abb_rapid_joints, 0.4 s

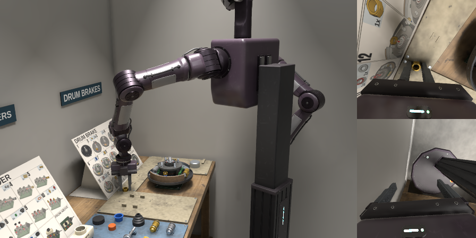R joints -56 1 1 92 0 -35 135, 26 -233 727, 0 -1 -100, -71 71 -1, 110. L joints 69 62 -115 85 -45 -7 75, 397 393 873, 0 0 -100, -62 -78 0, 28. Torso joints 924. Base. Camera -675 1167 1502, 67 -70 -24, -73 -68 -2
T_ROB_R: MoveAbsJ [-56.0,0.6,0.6,91.5,-0.4,-35.4,135.5], vmax, fine, tool0;
T_ROB_R: g_MoveTo 110.0;
T_ROB_L: MoveAbsJ [68.6,61.7,-115.1,85.0,-45.5,-6.5,74.5], vmax, fine, tool0;
T_ROB_L: g_MoveTo 27.6;
Set_torso [923.6];
Set_base [0.0,0.0,0.0];

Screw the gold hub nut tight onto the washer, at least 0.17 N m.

T_ROB_L: MoveAbsJ [69.8,63.1,-114.6,86.9,-47.1,-7.0,74.7], vmax, fine, tool0;
T_ROB_L: g_MoveTo 13.3;
Set_base [-0.1,0.0,0.0];
